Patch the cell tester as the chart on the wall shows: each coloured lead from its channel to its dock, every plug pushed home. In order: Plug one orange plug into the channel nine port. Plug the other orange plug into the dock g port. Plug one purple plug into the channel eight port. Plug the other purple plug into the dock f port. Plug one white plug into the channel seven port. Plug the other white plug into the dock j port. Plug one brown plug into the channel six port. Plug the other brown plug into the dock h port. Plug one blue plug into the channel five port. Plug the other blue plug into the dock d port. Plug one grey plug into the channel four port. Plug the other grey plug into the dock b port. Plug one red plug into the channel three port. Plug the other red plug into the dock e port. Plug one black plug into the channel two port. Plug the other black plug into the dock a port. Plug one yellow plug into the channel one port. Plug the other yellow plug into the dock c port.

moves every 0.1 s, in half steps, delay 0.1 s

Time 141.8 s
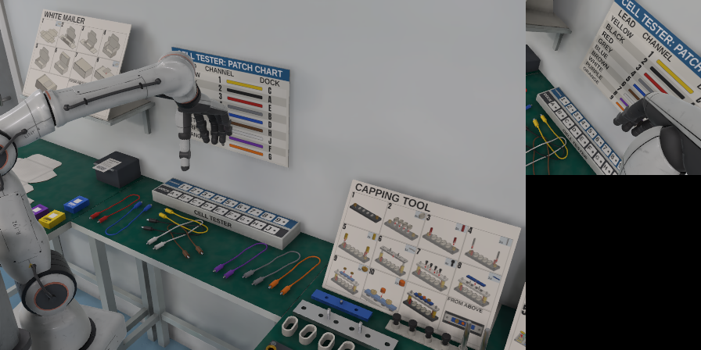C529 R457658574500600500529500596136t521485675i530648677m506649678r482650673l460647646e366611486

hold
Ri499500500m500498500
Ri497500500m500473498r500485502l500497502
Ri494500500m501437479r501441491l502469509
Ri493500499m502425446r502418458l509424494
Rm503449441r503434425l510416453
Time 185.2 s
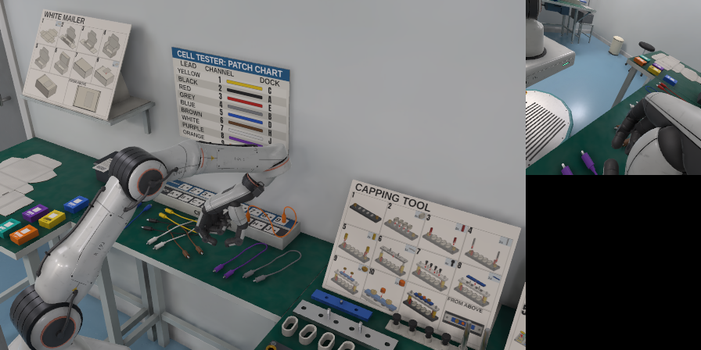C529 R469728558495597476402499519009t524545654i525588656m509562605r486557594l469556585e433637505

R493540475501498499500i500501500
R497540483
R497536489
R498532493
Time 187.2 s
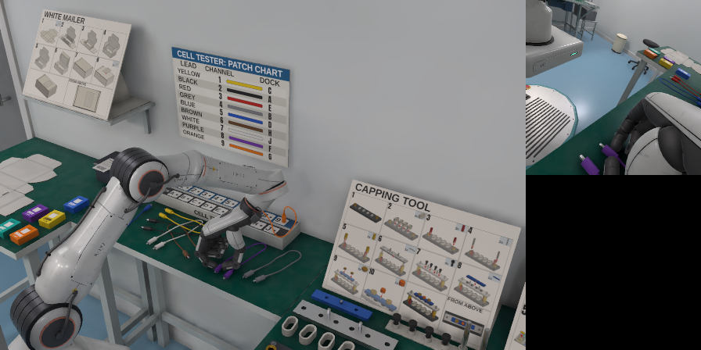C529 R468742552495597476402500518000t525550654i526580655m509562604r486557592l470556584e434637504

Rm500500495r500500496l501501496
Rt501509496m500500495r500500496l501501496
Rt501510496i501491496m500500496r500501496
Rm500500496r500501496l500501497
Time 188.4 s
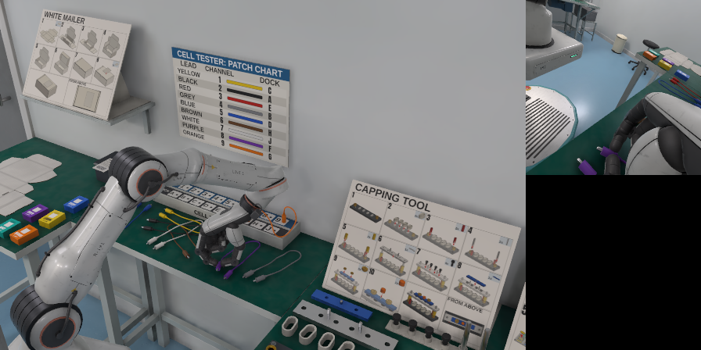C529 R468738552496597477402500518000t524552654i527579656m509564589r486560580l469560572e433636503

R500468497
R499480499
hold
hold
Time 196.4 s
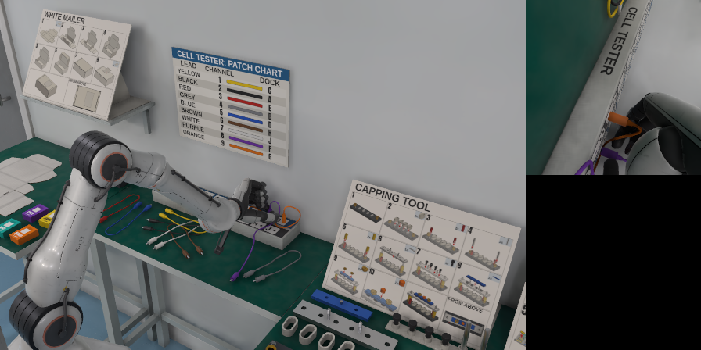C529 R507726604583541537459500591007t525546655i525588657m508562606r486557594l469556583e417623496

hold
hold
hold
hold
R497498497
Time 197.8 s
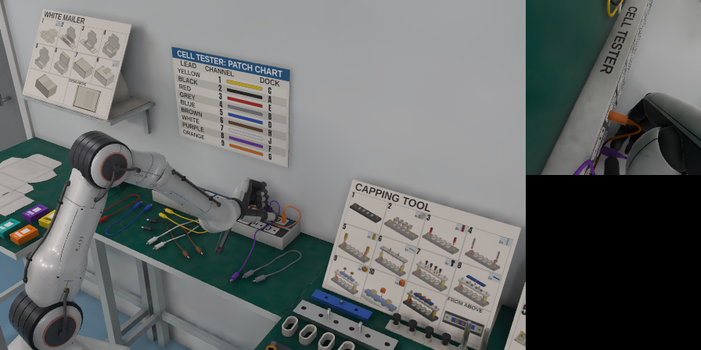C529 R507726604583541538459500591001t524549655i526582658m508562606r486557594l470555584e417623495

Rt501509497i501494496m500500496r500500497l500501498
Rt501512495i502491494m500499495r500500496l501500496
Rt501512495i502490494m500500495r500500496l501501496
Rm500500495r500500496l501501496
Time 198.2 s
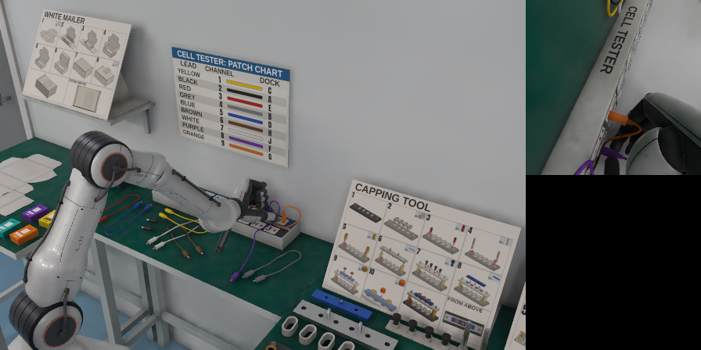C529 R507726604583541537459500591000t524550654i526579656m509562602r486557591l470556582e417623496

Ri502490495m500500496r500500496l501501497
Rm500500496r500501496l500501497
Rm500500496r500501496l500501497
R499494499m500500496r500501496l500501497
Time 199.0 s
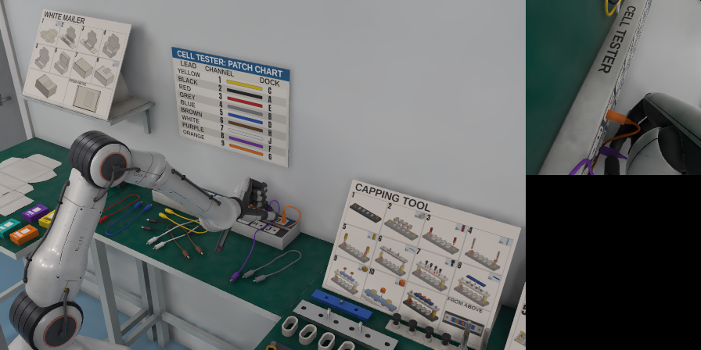C529 R507724604583541538459500591000t525551654i526579656m509562591r486558582l469559574e417623495

R484464482i502489495m500502498r499502498
R484472482
R491486492
hold
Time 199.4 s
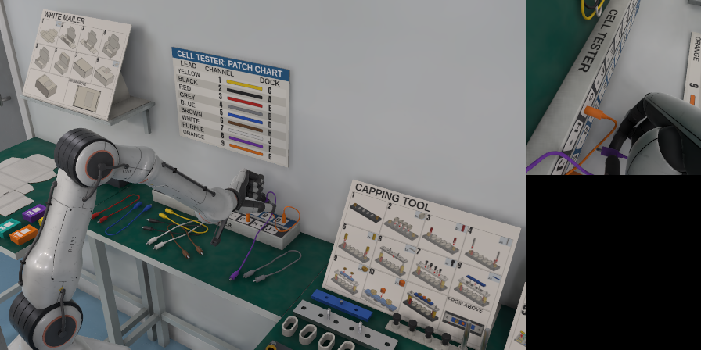C529 R504716602583541538459500591000t524551654i527579657m509564589r485560579l469559572e412619490

R499500499
hold
R500508500
R500524503
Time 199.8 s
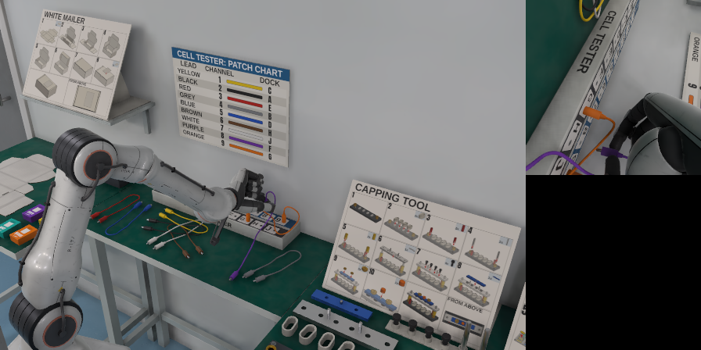C529 R504716601583541538459500591000t524551654i527579657m509564589r485561579l469559572e412619490

R500532503
R500526500
R500518500
R501510501
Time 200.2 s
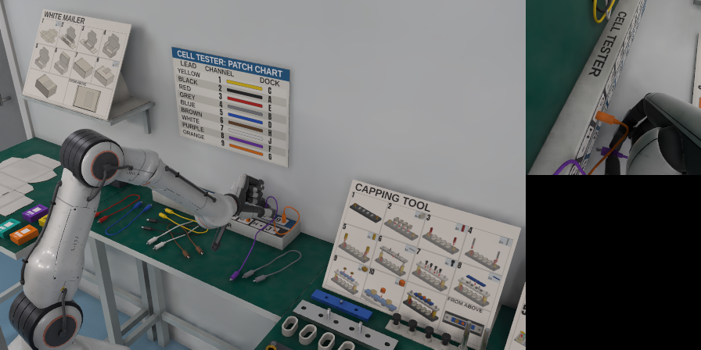C529 R505722602583541537459500591000t524551654i527579657m509564589r485561579l469559572e414621493

R506504505
R510500510
R512498514
R512496514
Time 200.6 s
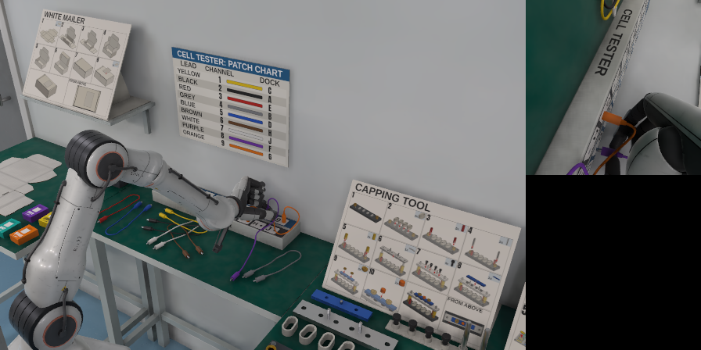C529 R506724604583541537459500591000t524551654i527579657m509564589r485561579l469559572e416622494

R507498507
hold
R497496497
R493496493
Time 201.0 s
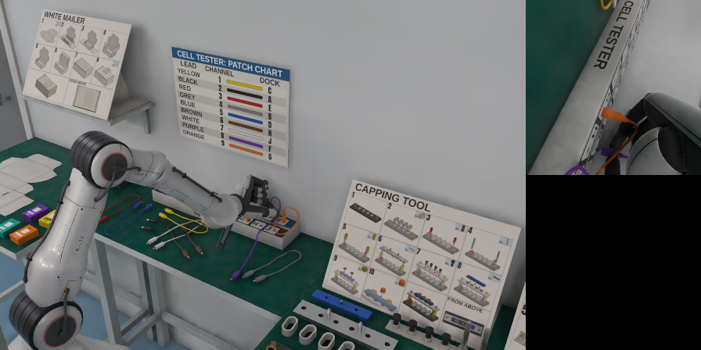C529 R508724606583541537459500591000t524551654i527579657m509564589r485561579l469559572e417623496

R493498490
R495498493
R497500497
R499504499
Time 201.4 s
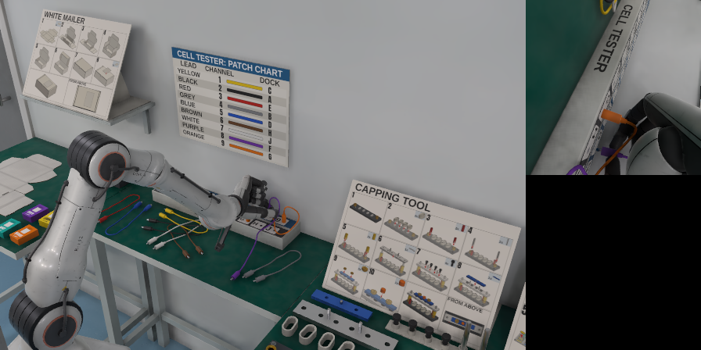C529 R507724605583541538459500591000t524551654i527579657m509564589r485561579l469559572e417623495

R499508499
R500508497
hold
hold
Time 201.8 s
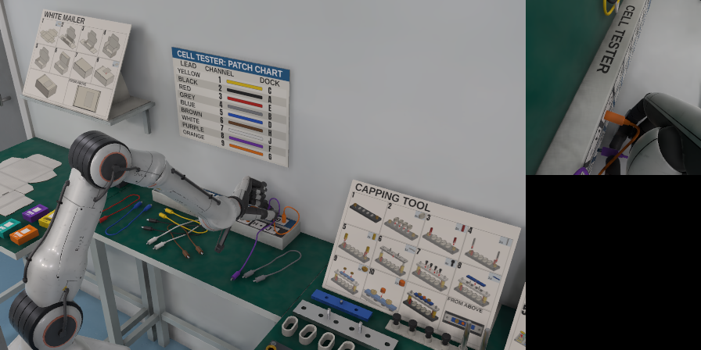C529 R507725605583541538459500591000t524551654i527579657m509564589r485561579l469559572e417623496

hold
R501502493506504503500t503515494i502485492
R502504491510506504500t503516493i502484491
R501506493507504504500
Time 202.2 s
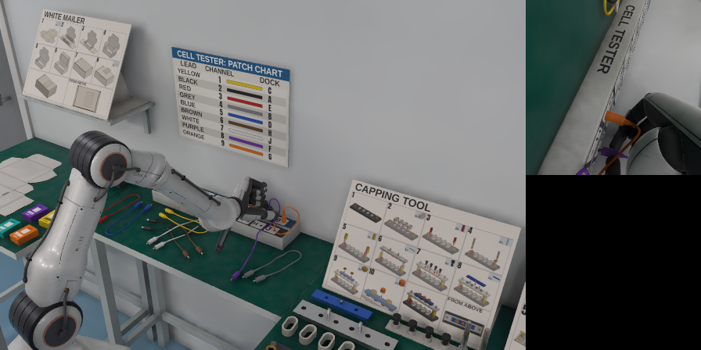C529 R507725604583541537460498592000t524552654i526579657m509564589r485561579l469559572e417623496

R501508496
R501510496
R500516494
R500520494
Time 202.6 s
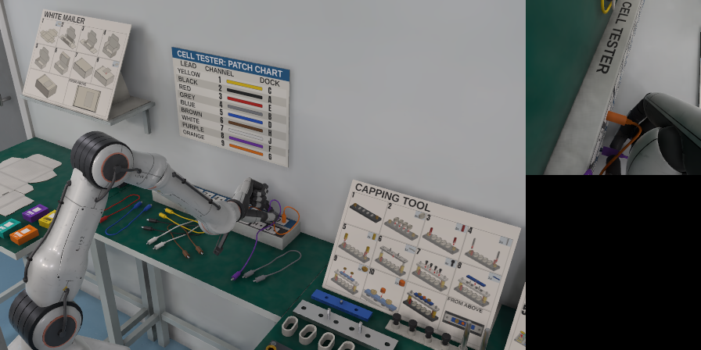C529 R507726604583541537462494592000t523552653i526579657m509564589r485561579l469559572e418624496

R500522494
R500520494
R498520493
R498520493
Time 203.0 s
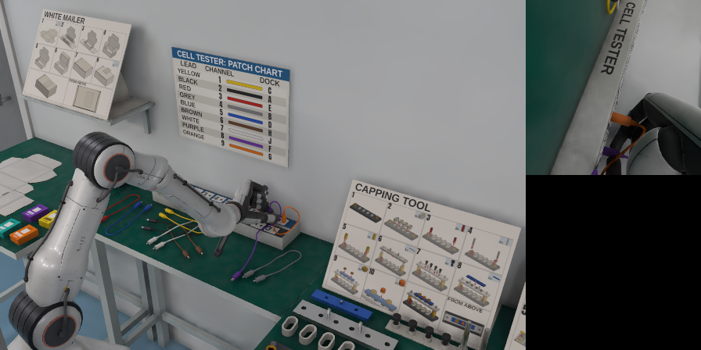C529 R507727604583541538462494592000t523552653i526580657m509564589r485561579l469559572e419624497

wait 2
R500514494t504513494i503486492m500500502r500500501l500500501
R498508496t503506498i501494496m500499507r500500504l501499502
R498506496t503497501i500503499m500499507r500497512l501498506
R500502497t502494501i499506500m500499508r500499508l501498506
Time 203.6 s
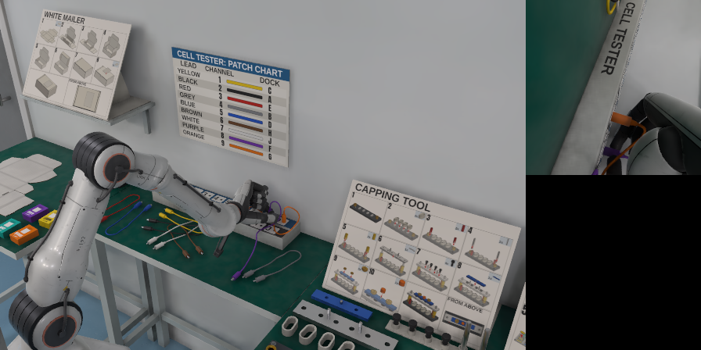C529 R507727604583541537462494592000t522552653i526580657m509563592r486560581l469559573e419624497

R499496499t502494501i499506500r500499504
R497486497500500497500t501495501r500500503l500499502
R487468493494502495500t501498501i500501500m500500503l500500502
R474450490486504495500t500501500m500500503r500500503l500500502
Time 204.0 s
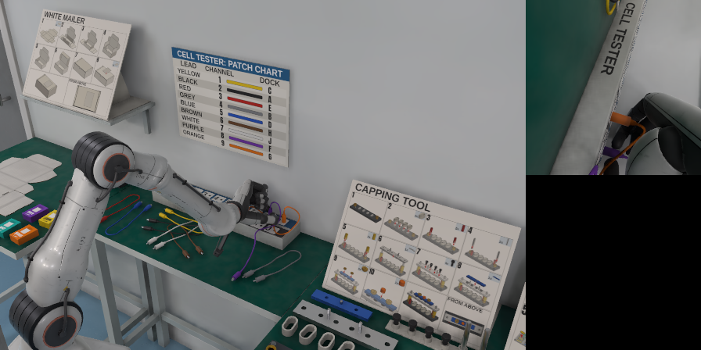C529 R507727604583541537462494592007t524547654i525587657m509562599r486558589l469557579e418624496

R458448480473506497500i500499500m500500503r500499502l501500502
R449460472465508500500m500500503l501500502
R451470471466508504500m500500503l501500502
R455480472472506510500l500499502
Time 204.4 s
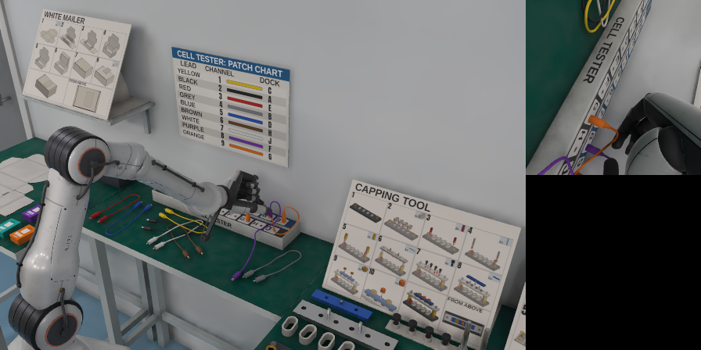C529 R499717599586544526465513593006t525547655i525587657m509562603r486557593l469557582e407617488

R468488479481506512500
R478490485489506515500l501499501
R484492488492508514500
R484490482489508512500
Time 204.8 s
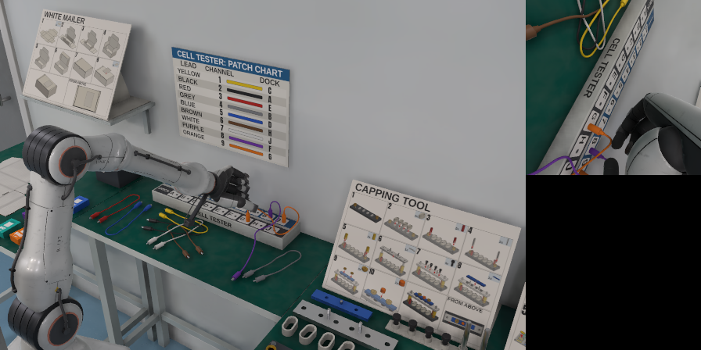C529 R492715594583553515468524592006t525547655i525587657m509562605r486557594l469556584e401614483

R476490475484508515500
R470488467475504518500
R465486462467498524500
R463488455464494530500
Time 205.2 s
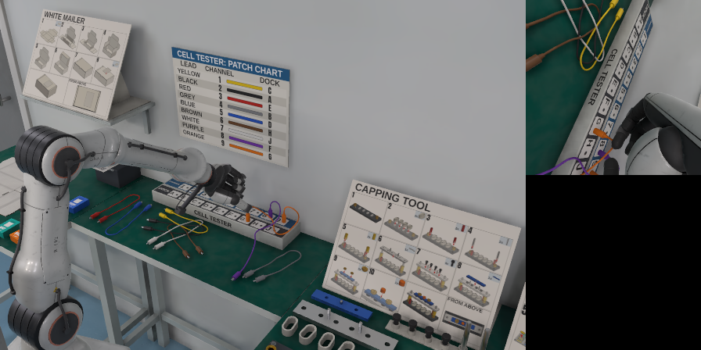C529 R487714588578563504469533589006t525547655i525587657m509562605r486557594l470555584e398613481

R466488452467494532500
R470490447469492539500
R475492444472492545500
R484496441478494550500
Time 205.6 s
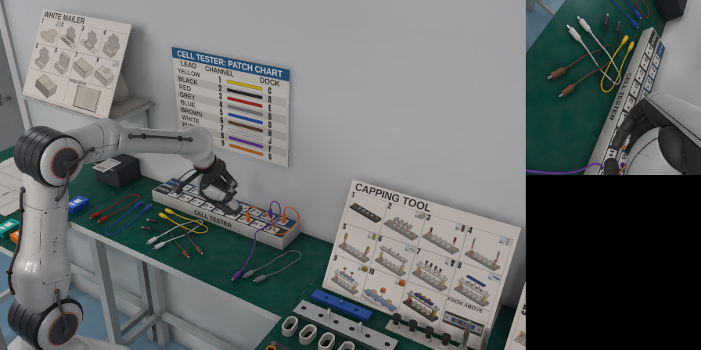C529 R478712577561578491455545577006t525547655i525587657m509562605r486557594l470555584e399613481

R492498438482496554500
R502504433488498560500
R514512432495502564500
R529524437502508562500
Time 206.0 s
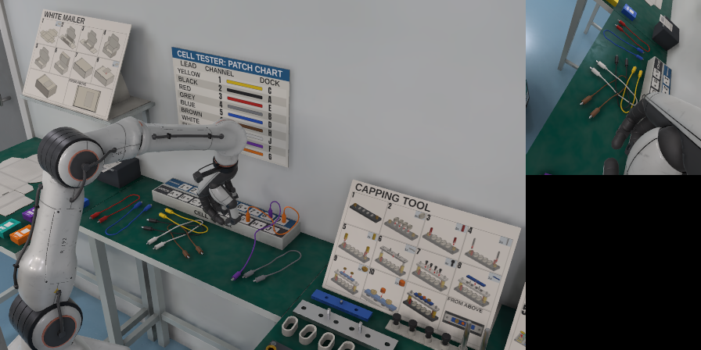C529 R474712563528594482435532569006t525547655i525587657m509562605r486557594l470555584e409616485

R540536445504510558500
R540546460503510544500
R533554479498508526500
R519544491496506510500
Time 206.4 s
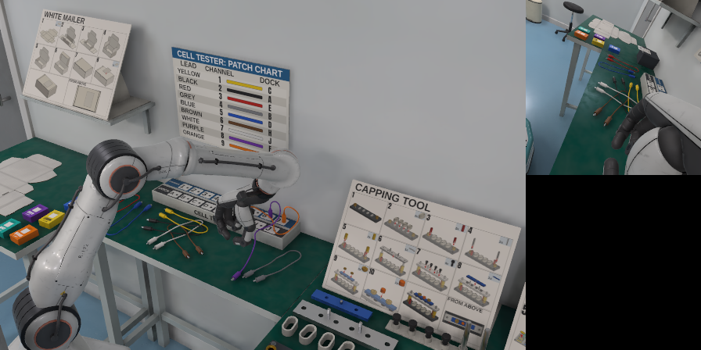C529 R479719551487598485432502573006t525547655i525587657m509562605r486557594l470555584e429626488

hold
R501502499499500499500
hold
R499500499
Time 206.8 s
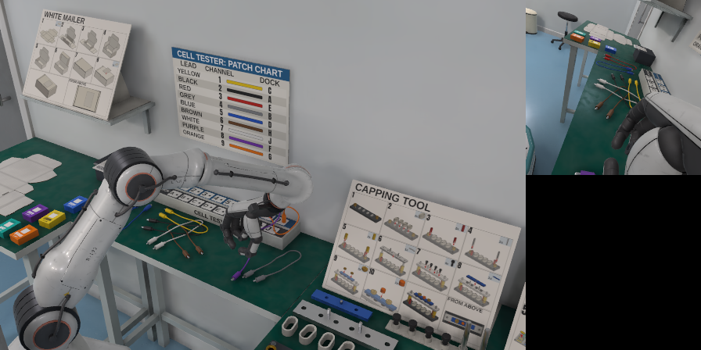C529 R482725550482597484433500575006t525547655i525587657m509562605r486557594l470555584e434630490

hold
R498502496500502500500t500497500i500502500
R498518485500510500500t500496500i500503500
R499534472500518500500t500497500
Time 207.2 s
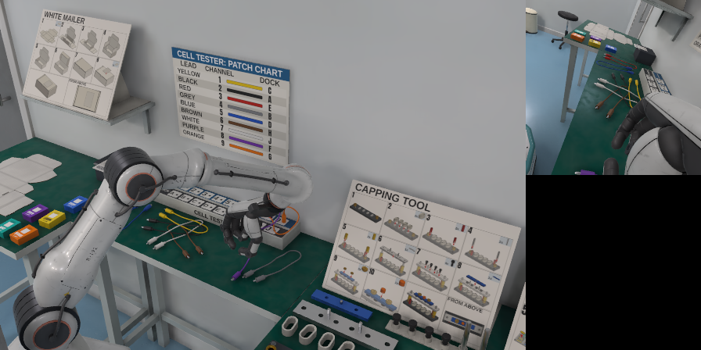C529 R482725550482597483434501575007t525546655i525587657m509562605r486557594l470555584e434630490

R499540472501520499500
R499540480501520499500
R499540486501516499500
R500538489501514499500
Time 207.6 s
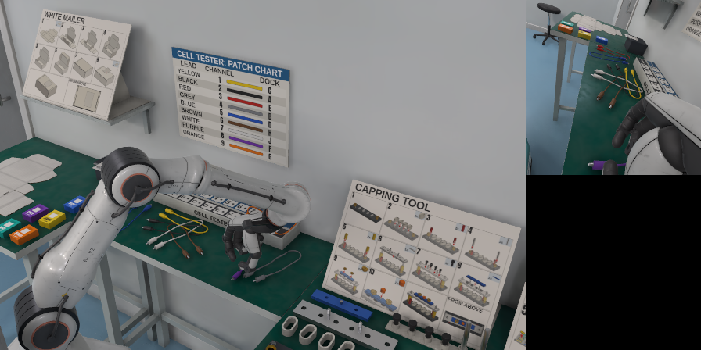C529 R481734545480597486445501583011t524544655i525590657m509562605r486557594l470555584e434628486

R497534494
R499526499501502499500
R499514499
hold
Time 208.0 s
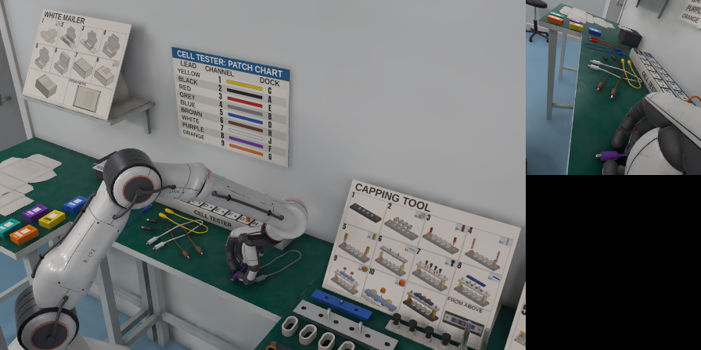C529 R481742544479597488450500587011t524544655i525590657m509562605r486557594l470555584e435629486

hold
hold
hold
Rt500505500i500496500
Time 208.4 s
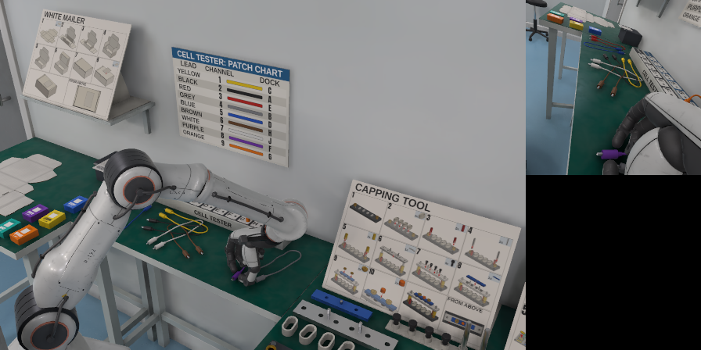C529 R481742544479597488450500587011t525544654i525590657m509562605r486557594l470555584e435629486

Rt500506500i500495500
Ri500495500
Rt500503500i501495500
Ri501495500
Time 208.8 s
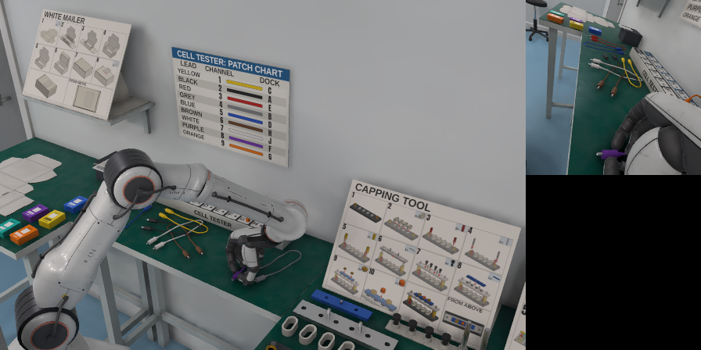C529 R481742544479597488450500587004t525549654i525585657m509562605r486557594l470555584e435629486

Rt500502500i501495500
Rt500500499i500498499
Rt500503498i500496497m500500497r500501497l500501497
Rt501507496i501493495m500500495r500500496l501500496
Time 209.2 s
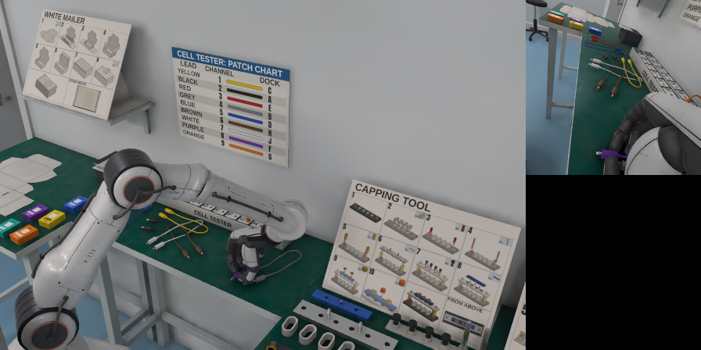C529 R481742544479597488450500587000t525550655i526581657m509562605r486557594l470555584e435629486

Rt501508496i502492496r500500496l501501496
Rt501509497i502492497m500500495r500500496l501501496
Rt500507498i501494498m500500496r500500496
Rt500503499i500497499m500500496r500501496l500501497
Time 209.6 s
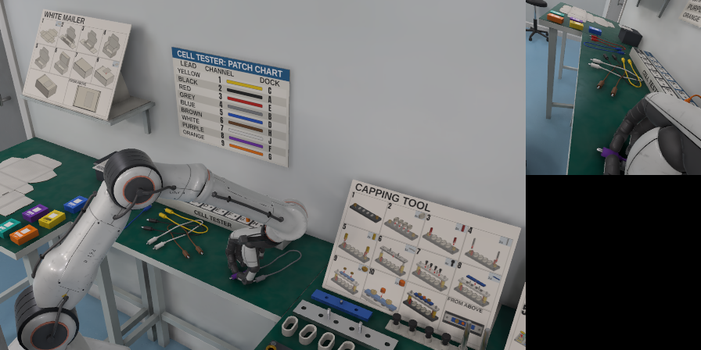C529 R481742544479597488450500587000t525552653i527579655m509562599r486557589l470557579e435629486

R499494499m500500496r500501496l500501497
R499488499m500500496r500501496l500501497
R499476499t500505499i500496499m500500496r500501496l500501497
R499468499m500501496l500501497
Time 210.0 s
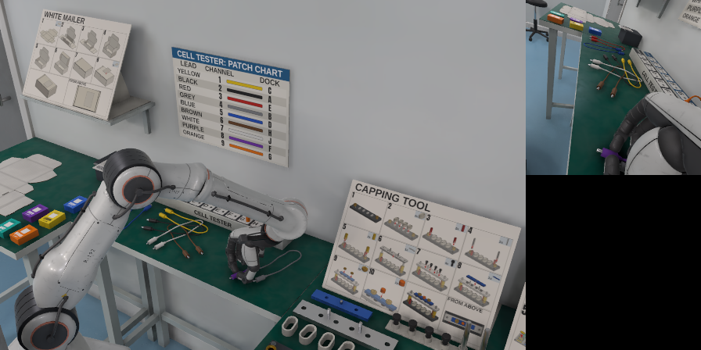C529 R481741544479597488450500587000t525552654i526579656m509562593r486558583l470558575e434629486

R500464500t500505498r499502498
R500466500i501494498m500502498r499502498
R499480499
hold
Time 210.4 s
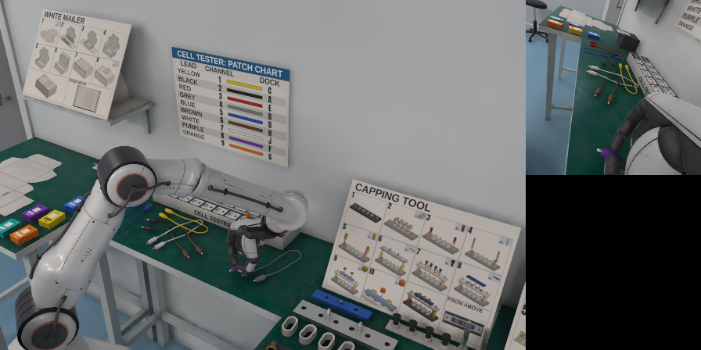C529 R482734544480597488450500587000t525552654i526579657m509564589r486560580l469559572e432627484

hold
hold
R497498500
hold
R496498502
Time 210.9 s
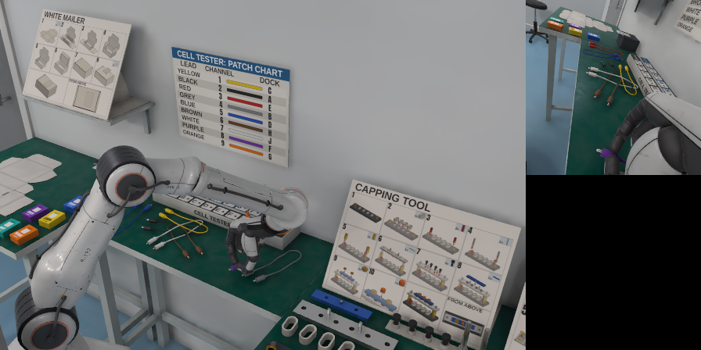C529 R482734544479597488450500587000t525552654i526579657m509564589r486560580l469559572e432627484

hold
hold
R497496500
R493482510498498487500t500506497i501494496r500501499
R488466522496496472500t500507497
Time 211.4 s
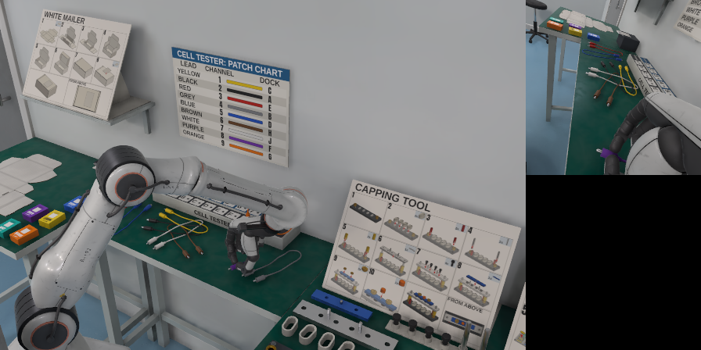C529 R481733544479597488450500587000t525552654i526579657m509564589r486560580l469559572e432627484

R479460540494494456500t500508497i501492496
R474466555492494447500t501509496i502491495
R471472561496496442500t501511495i502490494
R473476559503498440500t501512494i502488493
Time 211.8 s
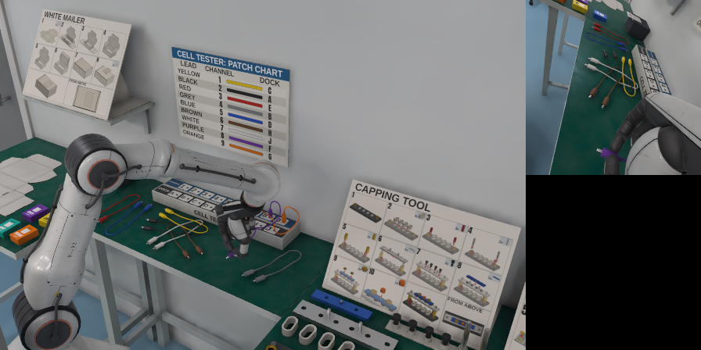C529 R479727552508598483450519585000t525552655i526579657m509564589r486561579l469559572e416618483

R474480558511498444500t501513494i503487493
R475484556515498448500t501514493i503486492
R479486555522500452500
R481488553527500457500
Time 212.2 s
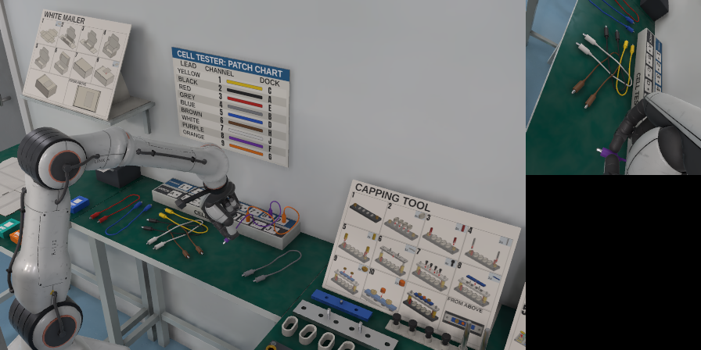C529 R476722566547587487461534586000t525553655i527579657m509564589r486561579l469559572e399613477

R482490549528498464500
R483492545527494468500
R487496537523490472500
R489498536517486475500
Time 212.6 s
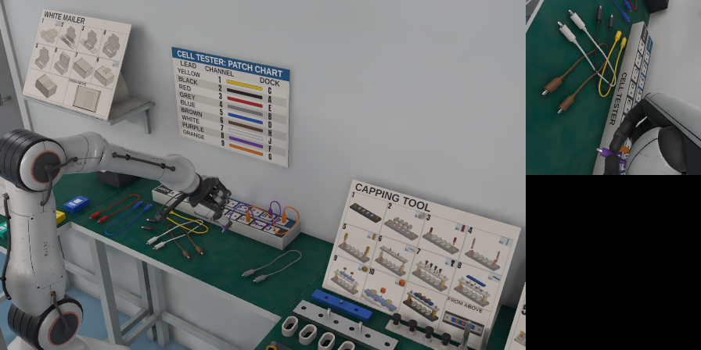C529 R474719578570572503469526591000t525552655i527579657m509564589r486561579l469559572e392611472

R489498533515486478500
R489498536515486478500
R490500543520488478500
R492500550528490482500
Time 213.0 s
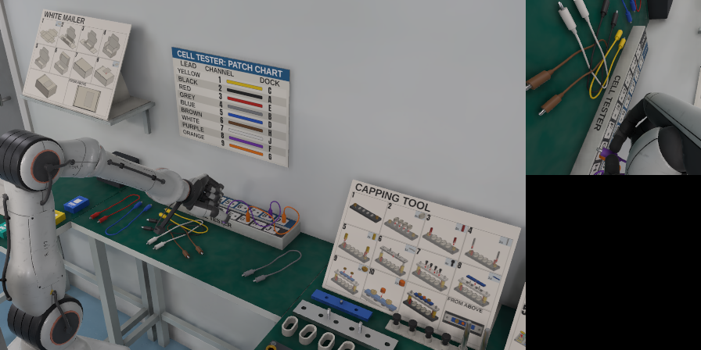C529 R473718586580557518464521591000t525552655i527579657m509564589r486561579l469559572e392611473

R499504554532492486500
R506506555531492490500
R515512546524494495500
R521514533514496497500
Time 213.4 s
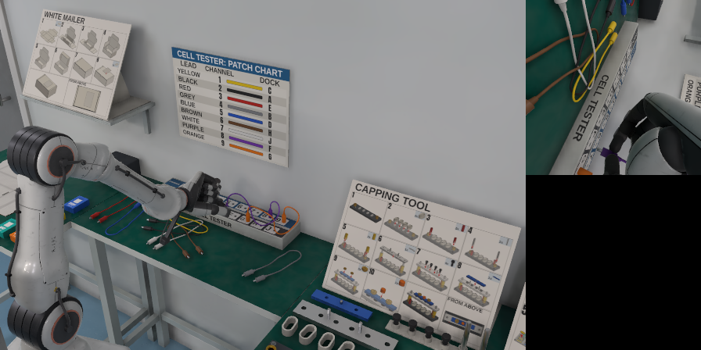C529 R472718599584544533461506592000t525552655i527579657m509564589r486561579l469559572e396613481

R518510516
hold
Rt501512494i502488493
R499500499t500508496i501492495
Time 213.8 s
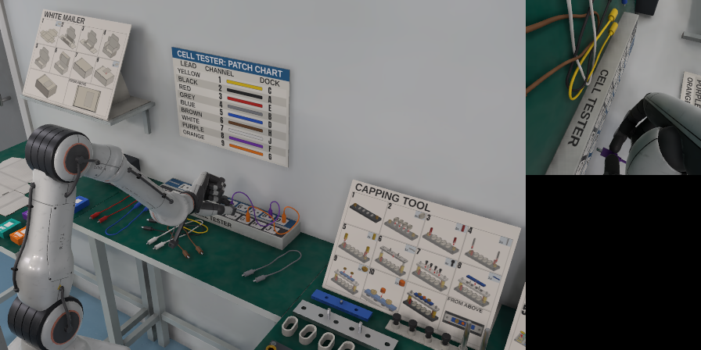C529 R476720604584540537459501591000t525552655i527579657m509564589r486561579l469559572e400615487

Rt500506497i501494496
R504510496
R507518493
R505518494
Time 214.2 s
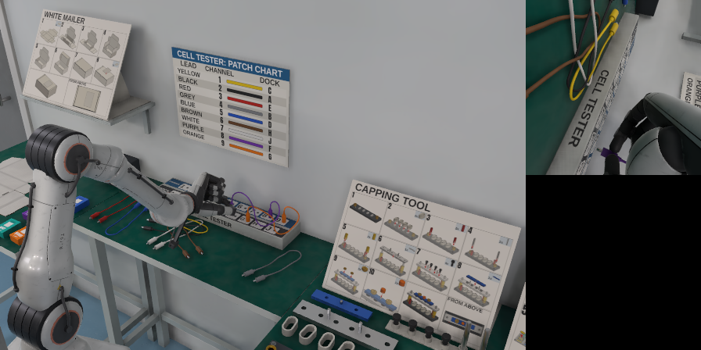C529 R476721603584540537459501591000t525552654i526579657m509564589r486561579l469559572e401615488

R504508501
R509500508
R512498511
R509500508
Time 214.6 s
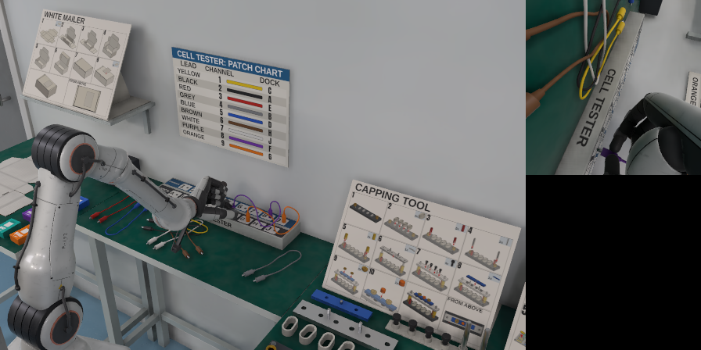C529 R477723604584540537459501591000t525552654i527579657m509564589r486561579l469559572e403616490

R504500504
R503502500
R500504497
R499506499
